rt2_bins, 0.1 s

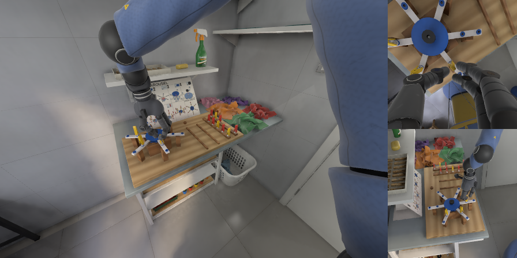R 615 57 168, 7 -13 -99, -29 -95 10, 9, tips 0 -18 176, 15 17 179, -15 10 176. Base. Head -10 35. Camera 142 -17 516, 81 -14 -58, -17 -99 0

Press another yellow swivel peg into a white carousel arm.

0 132 124 139 128 128 123 232 128 128 128 128 128 128 128 128 128 128 128 128 128 128
